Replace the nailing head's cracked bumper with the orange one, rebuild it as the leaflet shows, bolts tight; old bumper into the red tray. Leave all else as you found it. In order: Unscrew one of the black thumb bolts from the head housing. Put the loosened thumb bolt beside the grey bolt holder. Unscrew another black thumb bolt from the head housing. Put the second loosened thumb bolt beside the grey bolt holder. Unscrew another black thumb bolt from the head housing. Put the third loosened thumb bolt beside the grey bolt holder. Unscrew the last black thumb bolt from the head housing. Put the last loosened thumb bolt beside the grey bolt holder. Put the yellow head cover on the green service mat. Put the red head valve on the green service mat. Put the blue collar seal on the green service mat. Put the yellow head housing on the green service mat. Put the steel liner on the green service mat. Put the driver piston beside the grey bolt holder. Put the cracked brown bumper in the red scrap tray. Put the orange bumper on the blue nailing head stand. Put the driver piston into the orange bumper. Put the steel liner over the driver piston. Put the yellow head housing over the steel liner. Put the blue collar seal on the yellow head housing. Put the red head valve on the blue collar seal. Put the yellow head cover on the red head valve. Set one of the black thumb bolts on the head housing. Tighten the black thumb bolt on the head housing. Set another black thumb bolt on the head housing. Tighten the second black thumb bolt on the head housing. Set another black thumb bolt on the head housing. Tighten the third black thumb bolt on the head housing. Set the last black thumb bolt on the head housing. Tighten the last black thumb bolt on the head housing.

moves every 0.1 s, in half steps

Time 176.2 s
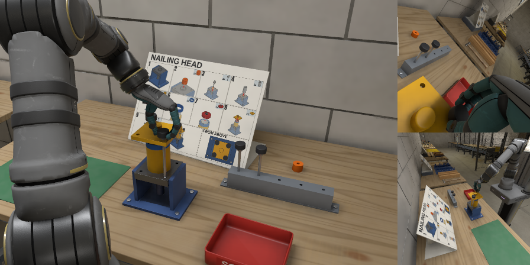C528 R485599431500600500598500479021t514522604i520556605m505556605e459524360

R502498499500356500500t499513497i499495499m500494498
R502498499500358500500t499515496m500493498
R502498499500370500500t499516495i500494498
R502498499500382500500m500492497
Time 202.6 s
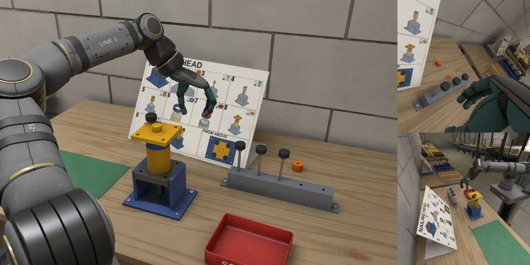C528 R501594450500600501600500494038t512514605i520565605m505565606e435556382

R422480507498558501500
R401490508498570501500
R388498509498582501500
R395506506497576502500
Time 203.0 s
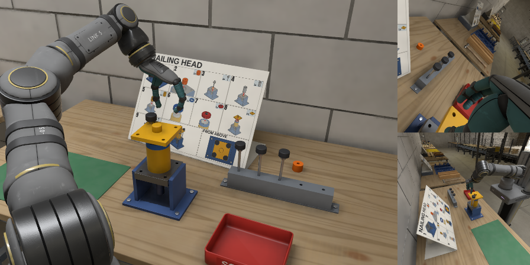C528 R484592452501600501589500454038t512514605i520565605m505565606e439561386

R421508502497558502500e572512533
R457504499498534501500e552500519
hold
R496498498
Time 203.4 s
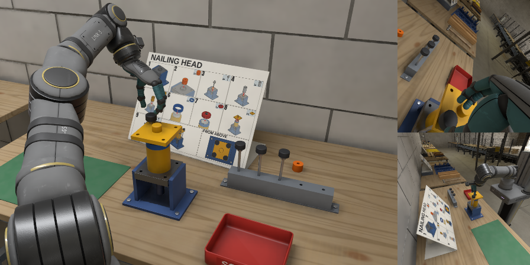C528 R476593452501600500578500437038t512514605i520565605m505565606e448562390

hold
hold
R502514499498504501500t500504500i500497500m500497500
R502526499498508501500t500506500i500495500m500494500
R502538499500512500500i500494500
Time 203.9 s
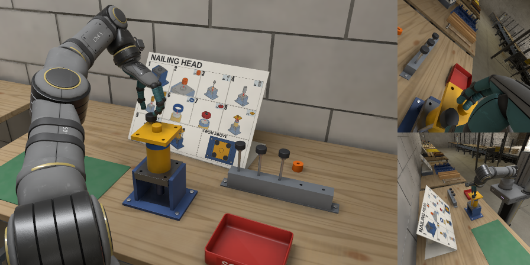C528 R476594452500600500577500436035t513516605i520563605m505564606e448563390

R502536499501512502500t500505500i500494500m500494500
R501526497t500505500i500494500m500494500
R502512499500504500500t500505500i500494500m500494500
R502502499t500501500i500498500m500499500
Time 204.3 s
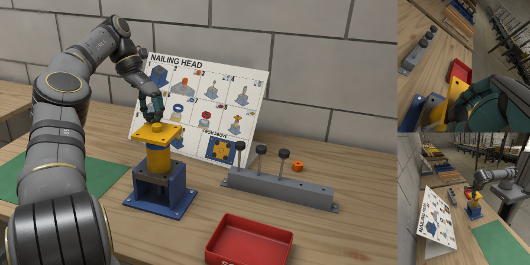C528 R476600452500600500572500431023t513521605i520557606m505556606e448565391

Rt501513496i499493498m500494497
Rt503526490i498487495m500488494
Rt504534484i497482493m499484492
hold
Rt504533485m499484493
R502500499500496500500i497482493
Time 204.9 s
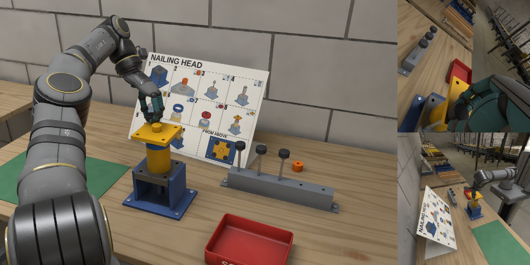C528 R476600452501600500573500431019t513524604i520556605m503555605e448565391

R503500498500492500500
R502500499500484500500
R501500497501478502500
R502500499501472502500
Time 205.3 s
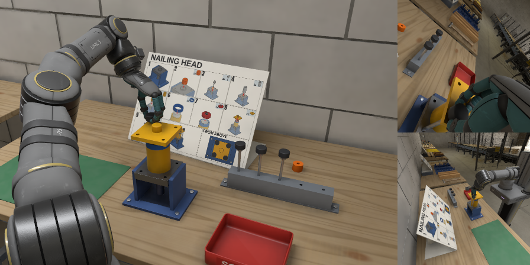C528 R476600452500600500579500439019t514523604i520556605m503554605e444564389

R502500499500468500500
R502500499500464500500
R502500499499462498500t500533485
R503500501500460500500
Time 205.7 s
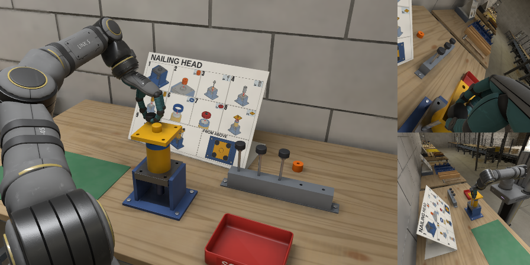C528 R475600452500600500590500456018t517524604i519556605m503553604e437561385

R503500501500460500500
R503500501500460500500t496532484i498480493m502488494e462486470
R504500502500460500500
R504500502500458500500
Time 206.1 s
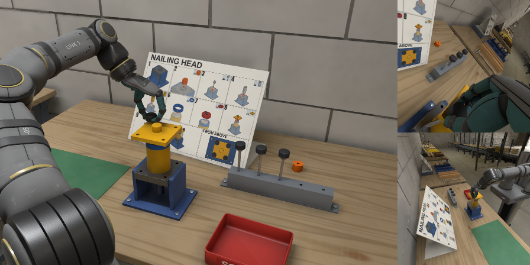C528 R475600451500600500598500478018t520524604i519557605m505552604e430558380

R505500504500456500500t492532485m500489495
R505500504500454500500
R503500505500454500500t491532485
R504500502502466499500
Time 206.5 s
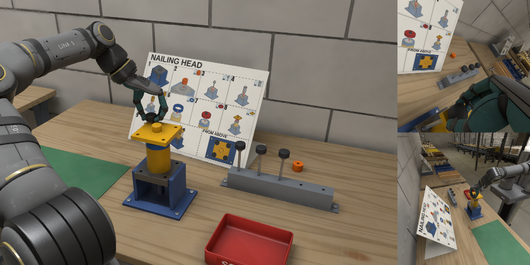C528 R476600452500600500600500504019t513524604i519556605m504555605e426554374

Rt494529487i499482494
R503502498500496500500t499530486m500485493
Rt502532486m500484493
Rt504532486
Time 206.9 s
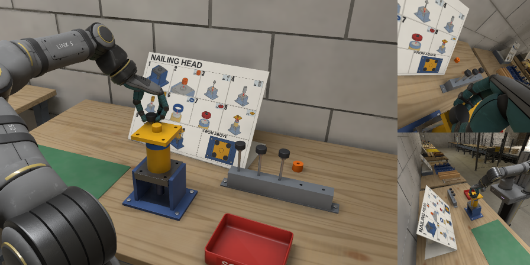C528 R476600452500600500600500509018t506524604i522554605m505556605e425552372

R502500496500496500500t505529488i496486495m500485494
R502500496500474500500t505526490i496489496m500487495
R503500498498444501500t506523492i497490497m499489496
R503500498499410503500t506521493i498491497m499490496
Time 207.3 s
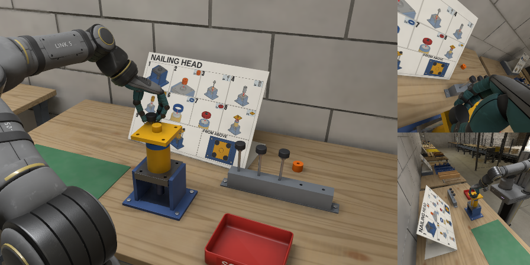C528 R476600452500600500596500528019t507523604i521554605m506556605e425549370

R503500498499388503500t506520494e538404436
R503502498501374502500t504519494i498491497m500491497
R503504498500370500500i498491497
R502504499500372500500t503518494m500492497
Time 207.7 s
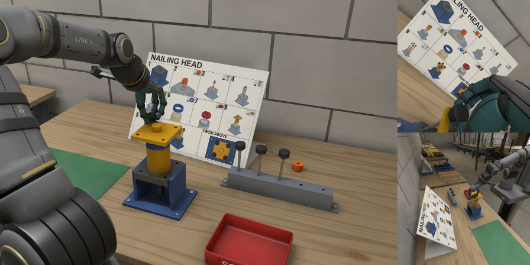C528 R476600452500600499552501585020t510523604i521555605m506555605e436532359

R502502499500374500500t503517495i498491498
R502500499501374502500
R500498500501374502500
R501498502501372502500i498490497m500493498e569516542
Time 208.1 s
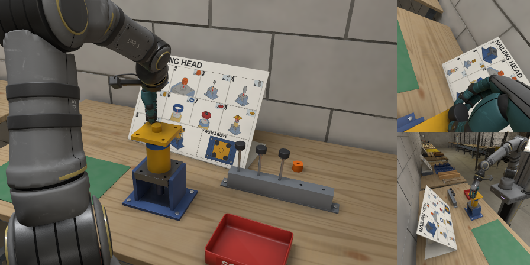C528 R476600452501600499481501598020t511523604i521556606m506556605e461523358

R501500502502370503500
R501500502500368504500
R500500500500366504500t502517495i498491497
R500500500499366503500
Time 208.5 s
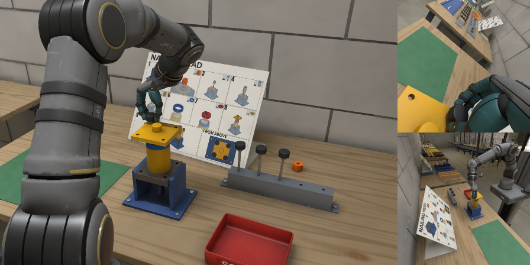C528 R476600452501600500417501556020t511522604i521555605m506555605e469530369

R502500499499368503500
R502500499499382503500
R502500499499402503500
R502500499499436503500
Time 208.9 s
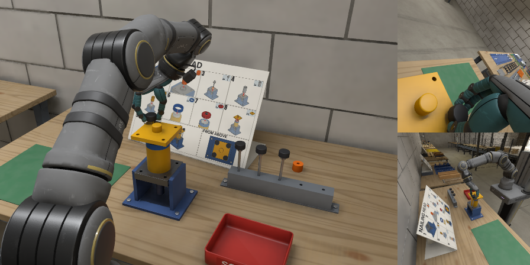C528 R476600452500600501400500492020t512522604i521555605m506555605e476544383

R503500498498466501500
hold
hold
hold
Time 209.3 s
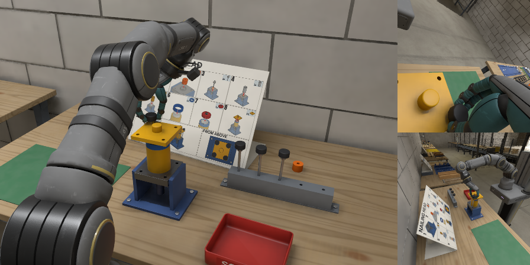C528 R476600452500600500402500483020t512522604i521555605m506555605e477549386

R502500499500514500500t502515496i498492498m500495499
R502500499500532500500t501506498i499497499m500498499e486466481
R502500499500572500500t500499500i500501500m500500499
R500500500500610500500t500499500i500501500m500501500
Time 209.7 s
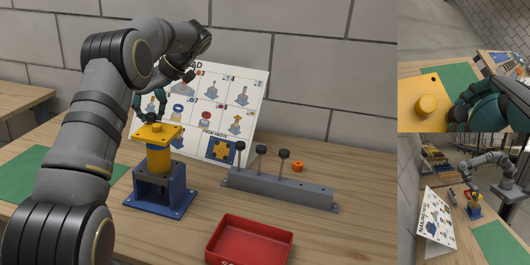C528 R476600452500600500400500508023t512520604i521556605m506556605e476544383

R502498499500636500500t500499500i500502500m500502500
R503498498500644500500t501498500i500502500m500502500
R502496496500646500500t501497500i500504500m500504500
R502498499502644499500t501497500
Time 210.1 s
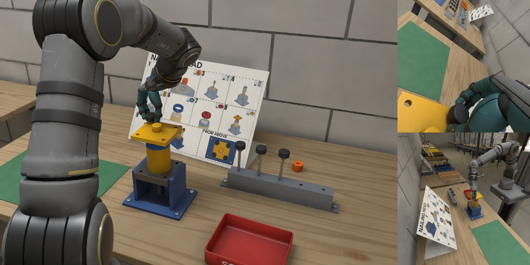C528 R476600452500600499441501581029t512518604i521560605m506559605e468528367

R501496497502636499500t500498500e444460426
R500498500502628499500t501500500
R500498500502620499500m500501500
R499498503502618499500
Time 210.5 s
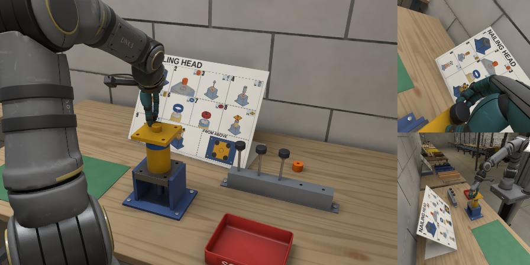C528 R476601451499600499513502599031t513517604i521561605m506561605e458523357

R500496504501618497500e358546514
R501492506501628497500
R499488506501636494500
R498490504501644494500
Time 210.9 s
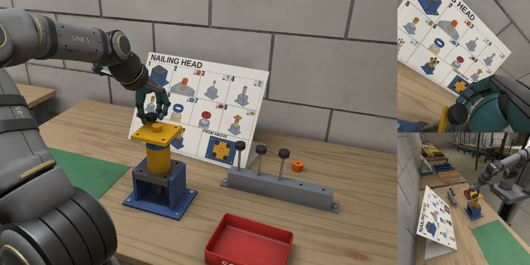C528 R476600452498600499578502562031t513517604i521561605m506561605e434534361

R497494502501646494500
R498498501500648496500
R500502500498644497500
R500502500497628499500
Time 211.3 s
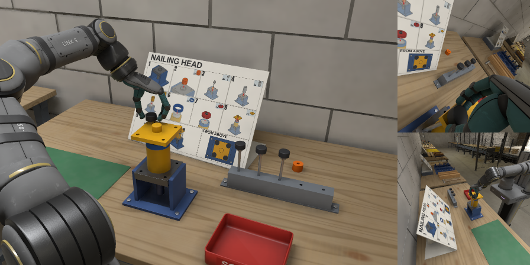C528 R476599452500600501598501481031t513517604i521561605m506561605e428554376

R501504497497604499500
R501502497497566499500
hold
hold
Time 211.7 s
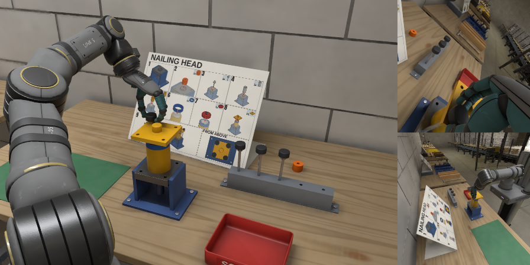C528 R476600452501600500584500446031t513517604i521561605m506561605e440561387

hold
hold
Rt500503500i499497500m500497500
R502498499500498500500t500505500i499495500m500495500
R502498499500492500500i500495500
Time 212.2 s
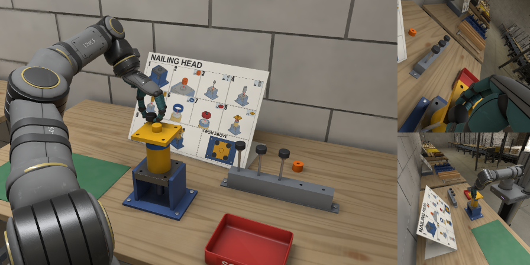C528 R476600452500600500584500446025t513520604i520558605m506558605e440561387

R502498499500484500500t500504500i500495500m500495500
R502500499500462500500t500499500m499500500
R502500499500438500500t500505499i499497499m500497499e438474454
R500498500501406502500t500512497i499495498m500495498
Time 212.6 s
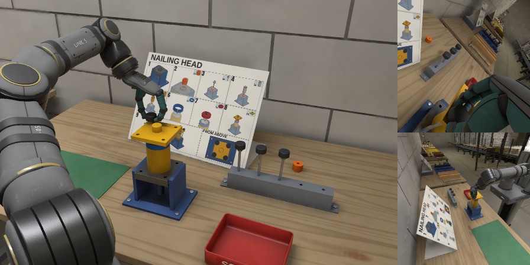C528 R476600452500600500595500469023t513521604i520556605m505556605e434558383

R500498500500382500500t501517495i499493497m500493497
R502498499500366500500
R502498499502360499500i499492498m500492497
R503498498502360499500
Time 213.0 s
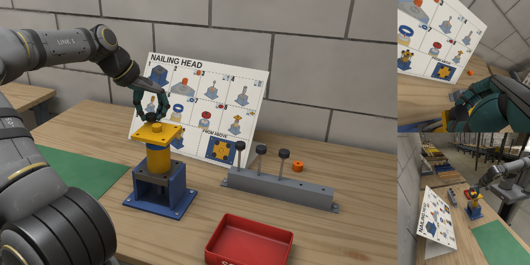C528 R476600452499600500589501545021t514522604i520555605m505556605e427545367

R503500498500362500500t500515496
R502502499500366500500
R502502499500372500500
R502500499501376502500e645448482
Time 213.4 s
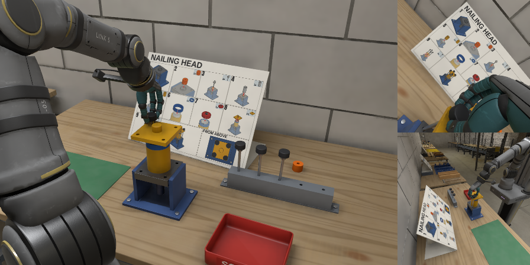C528 R476600452500600499531501595021t514522604i520556605m506556604e447526357

R502498499501378502500
R503496501501376502500
R503496501504370502500
R503498501502364503500
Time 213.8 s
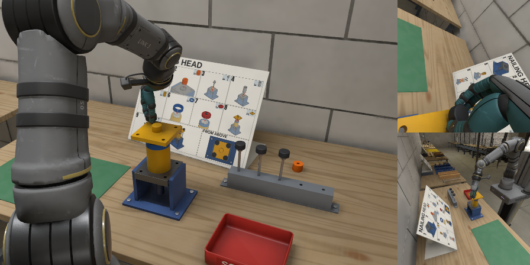C528 R476600452502600499458501591021t514522604i520556605m506556605e464524360

R501498502502360503500
R501498502500360504500e547572593
R503498501500360504500t498516495
R503498501498368504500
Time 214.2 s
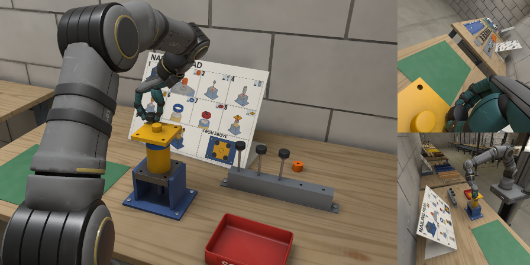C528 R476600452501600501405501530021t514522604i520555605m506555605e472534374

R503498501499386503500
R503498501498416501500
R502498499498452501500
hold
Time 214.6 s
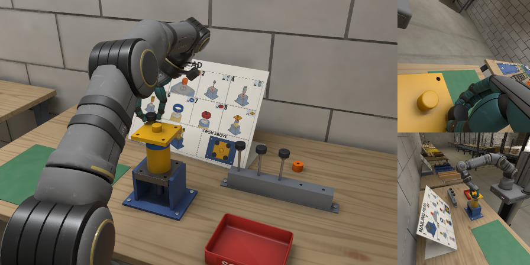C528 R476600452501600500401501484021t514522604i520556605m506555605e477548385

hold
hold
R503498501498512501500t498513496i499494498m499495498
R503498501498532501500t499505499i500498499m500498499
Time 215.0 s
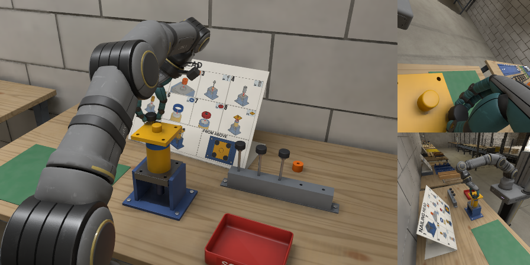C528 R476600452500600500401500486021t514522604i520556605m506556605e477549385

R501498502500572500500t500499500i500501500m500501500
R501498502500610500500i500501500e466404427
R500498500500636500500t500498500i500502500m500501500
R502498496501646502500t501498500i500502500m500503500
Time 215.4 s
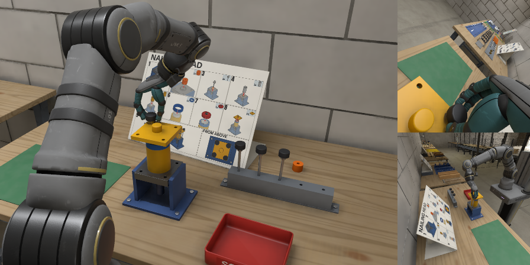C528 R476600453501600500412501547026t513519605i520558605m506557605e473535375

R502498496501648502500t501498500i500503500m500504500
R502498496500646500500t501498500
R503498498500638500500t500499500
R502498499500628500500i500501500e438478449
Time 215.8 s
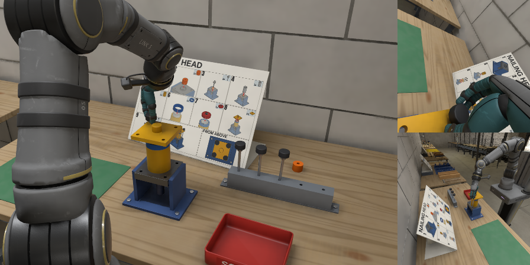C528 R476600452500600499477501597031t514517605i520560605m506561605e465524360

R501500502500622500500t499500500
R499500503502618499500
R502498503502620499500
R502494503502628496500
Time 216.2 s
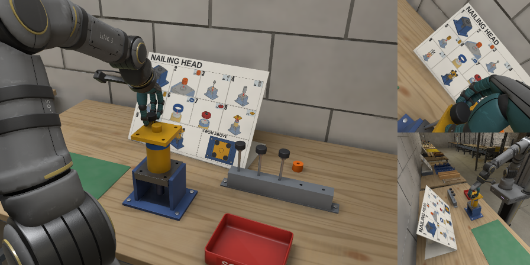C528 R476601452498600499546502589031t513517605i520561605m506561605e449525357

R502490503502638496500
R500490504501646494500
R499494503500648496500e428634588
R499498503498650497500
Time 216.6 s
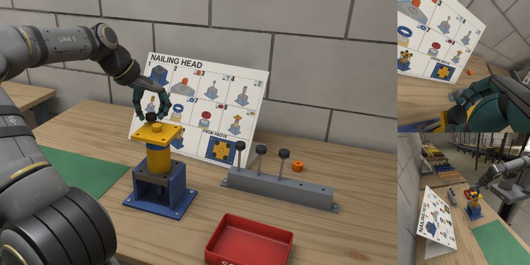C528 R476599452499600500597501524031t513517605i520561605m506561605e428543367

R500502500498646497500
R502504499498630497500
R502504496497604499500
R502502496497566499500
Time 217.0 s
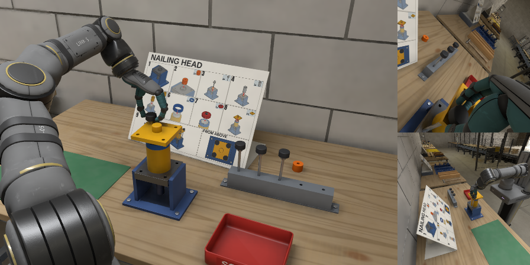C528 R476599452500600501589500453031t513517605i520561605m506561605e436558384

hold
hold
hold
hold
Rt500503500i500498500m500498500
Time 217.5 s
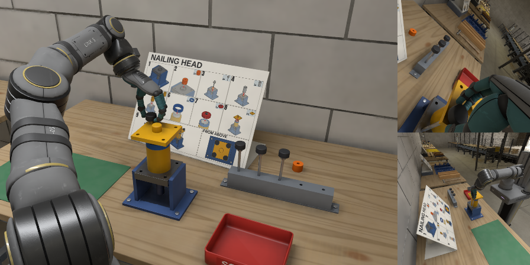C528 R476599452500600500584500446031t513517605i520561605m506561605e441561387

R503500501500498500500t500505500i500495500m500496500
R502500499500494500500t500505500m500496500
R502500499500484500500t499505500i500495500m500496500
R502498499500462500500t499500500i500495500m500495500
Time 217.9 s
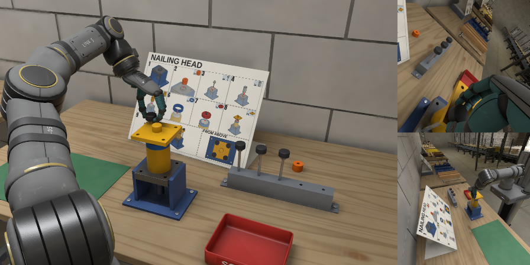C528 R476600452500600500587500451023t513521605i520556606m506557605e440560386

R502498499500438500500t500504499i499498500m500499500
R500498500500406500500t500510497i499496498m499497498e424450425
R500498500500382500500t501517495i499494498m499495497
R502498499500366500500m500493497
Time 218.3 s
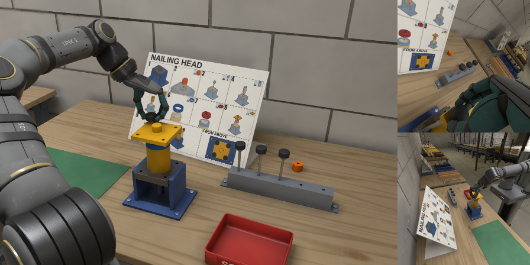C528 R476599453499600500600501505021t513523604i520556605m505557605e429553375

R503498498502360499500t501515496i499492498
R503498498502360499500m500492498
R503500498500360500500m500493498
R503502498500366500500t500516495
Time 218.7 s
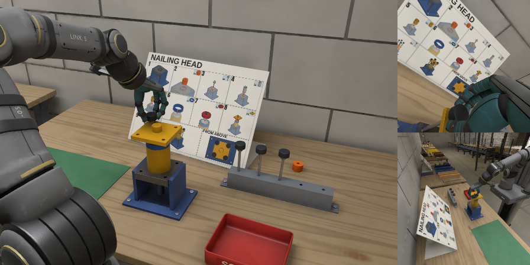C528 R476600452500600499563501578020t515522604i520555605m505556605e434533360

R502502499501372502500
R502500499501378502500
R503498501501382502500
R503498501501380502500t498515496e579502521
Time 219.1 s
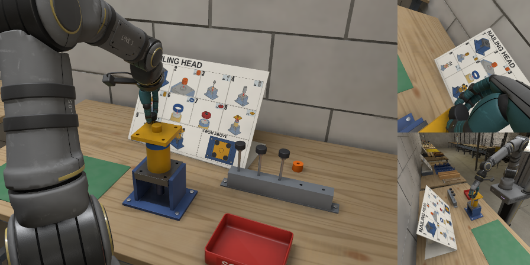C528 R476600452501600499496501600020t515523604i520556605m505556605e459523356

R503498501501372502500
R501498502502364503500
R502498503502360503500
R504498502500360504500
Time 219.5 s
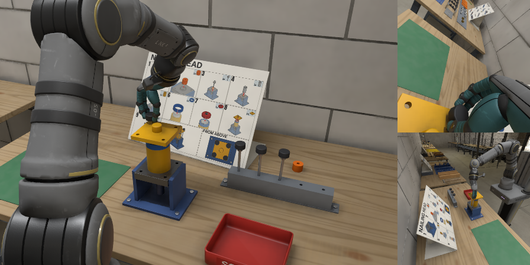C528 R476599452502600500426501567020t514522604i520555605m506556605e469527366

R504498502500360504500
R503498501498366504500
R503498501498384504500
R503498501498412501500
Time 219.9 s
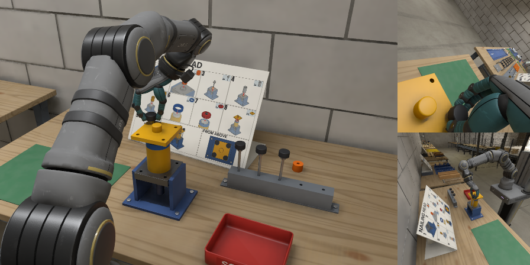C528 R476599452501600500400501497020t514522604i520555605m506556605e477542381

R503498501499448503500
hold
hold
hold
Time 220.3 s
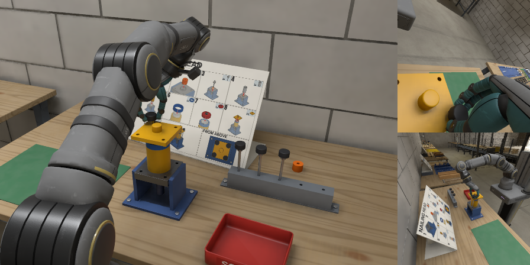C528 R476599452500600500402500481020t514523604i520555605m506556605e478549385

R500498500500514500500t498513496i499494498m500494498
R501498502500532500500t499506499i499497499m500498499e488466481
R501498502500572500500t500499500i500501500m500501500
R501498502498610501500
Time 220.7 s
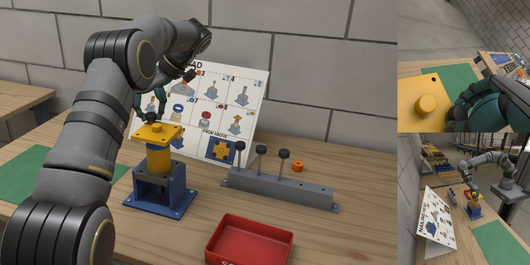C528 R476599452500600501400500498022t514521605i521556605m506557605e477544382

R500498500498636501500t500499500i500502500m500502500
R501498497498646501500t500499500i500502500m500503500
R502498496500648500500t501497500i500504500m500504500
R502498496500646500500i500503500
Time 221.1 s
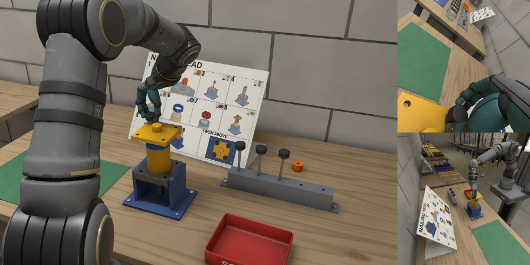C528 R476599452501600499431501572028t514518605i521559605m506559605e470528366

R503498498500636500500e445460428
R502500499501626502500t499500500
R501500502502618499500
R501500502502614499500i499500500
